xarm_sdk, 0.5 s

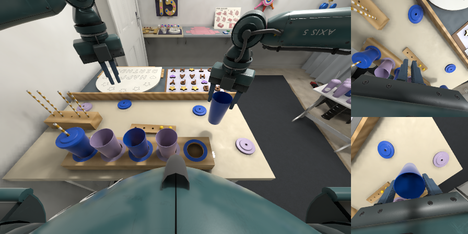R 426 -160 1024, 2 0 -100, -50 -87 -1, 67. L 470 209 1084, 0 -2 -100, 51 -86 1, 10. Base. Head 0 48. Camera 108 0 1296, 67 0 -74, 0 -100 0
right.set_servo_cartesian([426.5, -160.1, 1023.5, -179.6, -0.7, -29.7])
right.set_gripper_position(517)
left.set_servo_cartesian([470.0, 209.0, 1083.8, 179.2, 0.4, 30.5])
left.set_gripper_position(77)
base.move(0.0, 0.0, 0.0)
head.move(0.1, 48.1)

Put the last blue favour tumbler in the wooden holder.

right.set_servo_cartesian([329.2, -88.9, 1018.5, -179.8, -0.2, -30.2])
right.set_gripper_position(500)
left.set_servo_cartesian([469.9, 209.1, 1083.8, 179.2, 0.4, 30.5])
base.move(0.1, 0.0, 0.0)
head.move(0.2, 48.0)
